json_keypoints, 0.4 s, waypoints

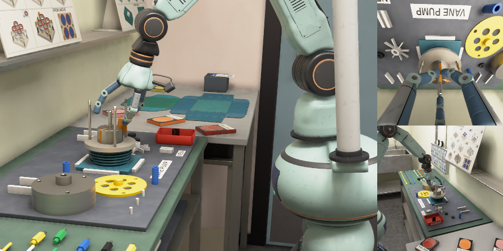R 466 140 142, 25 2 -97, 45 88 13, 47, tips 0 -9 147, 8 5 147, -66 38 147. Base. Camera 67 1431 465, 17 -95 -24, -98 -18 3
{"arm": {"points": [435.6, 138.2, 257.6, 451.1, 110.6, 137.1, 481.1, 169.8, 146.1], "thumb": [0.0, -8.6, 146.9], "index": [7.8, 5.3, 146.9], "middle": [-66.1, 38.3, 146.7]}, "base": [0.0, 0.0, 0.000]}

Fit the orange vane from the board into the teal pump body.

{"arm": {"points": [435.8, 138.2, 246.9, 454.5, 117.1, 127.4, 477.9, 163.3, 134.4], "thumb": [0.0, -3.6, 144.6], "index": [1.1, -2.6, 142.2], "middle": [-66.2, 38.4, 146.8]}, "base": [-0.2, -0.2, 0.000]}
